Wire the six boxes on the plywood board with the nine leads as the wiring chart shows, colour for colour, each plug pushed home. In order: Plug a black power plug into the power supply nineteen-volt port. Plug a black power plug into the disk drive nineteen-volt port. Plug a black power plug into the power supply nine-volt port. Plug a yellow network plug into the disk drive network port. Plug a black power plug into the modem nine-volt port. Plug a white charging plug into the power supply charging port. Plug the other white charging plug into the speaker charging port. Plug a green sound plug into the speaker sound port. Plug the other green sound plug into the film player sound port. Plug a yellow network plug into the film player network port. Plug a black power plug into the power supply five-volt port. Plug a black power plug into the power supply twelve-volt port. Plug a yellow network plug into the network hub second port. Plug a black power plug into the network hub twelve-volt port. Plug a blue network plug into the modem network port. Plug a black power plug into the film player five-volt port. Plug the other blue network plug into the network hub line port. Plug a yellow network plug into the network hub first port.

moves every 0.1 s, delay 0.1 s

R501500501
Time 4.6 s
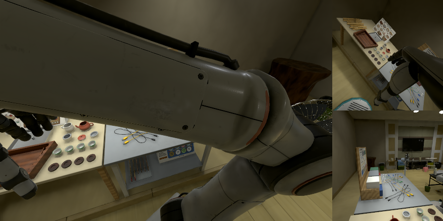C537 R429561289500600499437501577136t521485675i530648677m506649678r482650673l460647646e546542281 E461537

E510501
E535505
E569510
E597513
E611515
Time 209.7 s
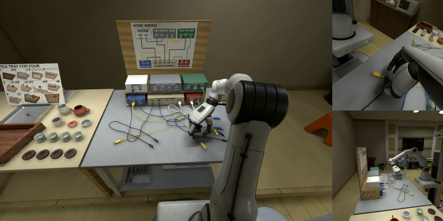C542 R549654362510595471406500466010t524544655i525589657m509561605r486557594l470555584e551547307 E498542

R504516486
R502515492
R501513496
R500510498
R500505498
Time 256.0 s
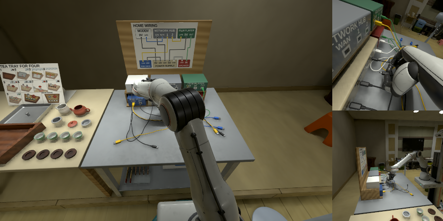C542 R501656423501595531600502491000t524551654i526580657m509564590r485560580l469559573e511559315 E498542

R499498517501500500500i500496498
R500498515502500500500t500504498
R500498512t501506498i501494497m500501499r500501499l500500499
R500499508m500501498r500501498l500501499
R500499506t501504499i501496498l500501498
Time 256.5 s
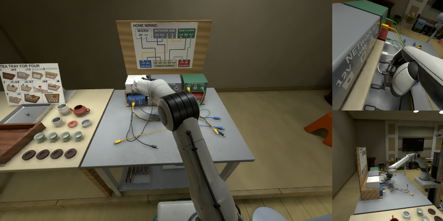C542 R500655432502594533599502490000t524551654i526580657m509564591r486560581l469559574e510565321 E498542

R501499505l501500500
R501499504t500503499m500499501r500500501
Rm500499502l501499502
Rt502504498i501495497m500500501l501500501
Rt502505498i501494497m500501499r500500499l500500499
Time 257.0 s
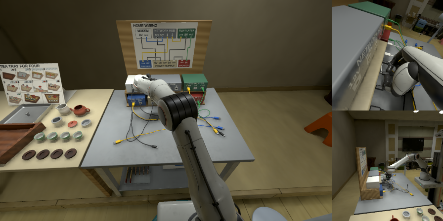C542 R500655434501594533599502490000t523551654i526580657m509563591r486560581l469559574e510566322 E498542

Rt502506498r500501498
Rt501507497i501493496
R501500498i501492496m500500499l501501499
R501500495
R501500492
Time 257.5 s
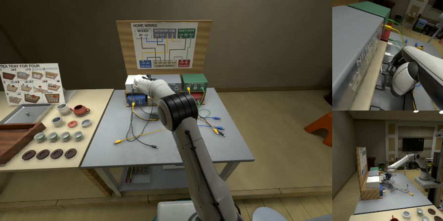C542 R500655433501594533599502490000t524552654i526580656m509564590r486561580l469559572e510566322 E498542

R501499491t501505498i501495498
R501498493t501503499i501497499
Rm500500501r499499501l500499501
Rm500499502l501499502
Ri500496498r500499502
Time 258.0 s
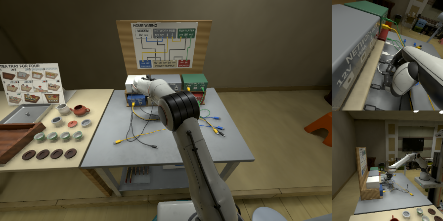C542 R500655431502594533599502490000t524551654i526580657m509564589r486561580l469559572e510564320 E498542

hold
R501499501502501500500
R500499503505501499500
R500499504504501499500
R500499504
